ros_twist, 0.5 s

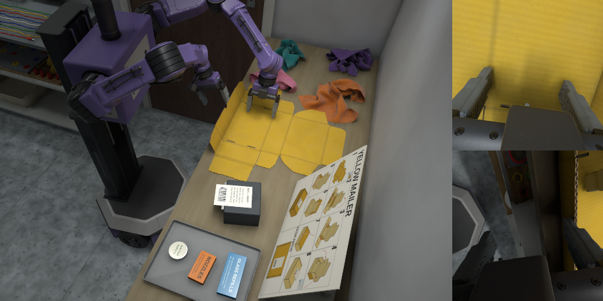R 380 91 847, 34 -4 -94, 93 -12 34, 93. L 565 103 818, -3 -25 -97, -99 13 0, 93. Base. Camera 634 -915 1766, -13 63 -76, 98 22 1

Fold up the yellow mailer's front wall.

right_twist: {linear: {x: 0.055, y: -0.008, z: 0.005}, angular: {x: 0.00, y: 0.00, z: 0.00}}
right_gripper: {position: 0.094}
left_twist: {linear: {x: 0.000, y: 0.000, z: 0.000}, angular: {x: 0.00, y: 0.00, z: 0.00}}
left_gripper: {position: 0.094}
cmd_vel: {linear: {x: 0.000, y: 0.000}, angular: {z: 0.000}}
